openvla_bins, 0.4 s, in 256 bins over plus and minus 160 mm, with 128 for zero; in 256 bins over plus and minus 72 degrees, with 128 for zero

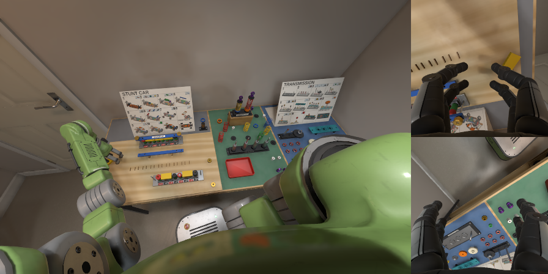R 517 195 610, 0 55 84, -90 -37 24, 126, tips 18 -74 147, 18 74 147, -18 74 147, -18 -74 147. L -503 119 750, 2 56 83, -98 -14 11, 40, tips 19 28 146, 18 -28 146, -18 -28 146, -18 28 146. Base. Camera 796, 0 -55 -84

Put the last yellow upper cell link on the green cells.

128 128 128 128 128 128 255 128 128 128 128 128 128 128 128 128 128 128 128 71 139 165 129 146 156 81 128 128 128 128 128 128 128 128 128 128 128 128 128 128 128
